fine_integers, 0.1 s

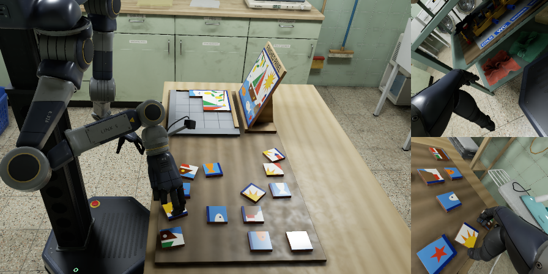R 335 -381 881, 0 0 -100, 39 -92 0, 64, tips 15 7 124, 24 86 125, 6 86 125, -10 41 66, -22 39 59. L 104 289 506, 0 0 -100, -100 0 0, 96, tips 15 12 123, 21 -106 124, 4 -106 125, -13 -107 122, -28 -104 102. Base. Camera 363 -1002 1541, 7 81 -59, 100 -5 5
33528,-38082,88099,-30776,-6209,51,6355,1531,735,12432,2383,8600,12538,634,8581,12548,-1020,4063,6600,-2160,3915,5937,10424,28925,50588,22208,-22202,-25,9600,1505,1199,12309,2110,-10568,12423,400,-10622,12529,-1254,-10690,12154,-2815,-10438,10221,0,0,0

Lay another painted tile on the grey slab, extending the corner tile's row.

33508,-38013,87714,-30775,-6209,57,6384,1538,706,12432,2381,8616,12538,631,8596,12550,-1027,4065,6531,-2081,3941,5943,10439,28952,50577,22209,-22203,-19,9600,1505,1199,12309,2110,-10566,12423,400,-10620,12530,-1254,-10690,12154,-2815,-10437,10222,-10,16,2
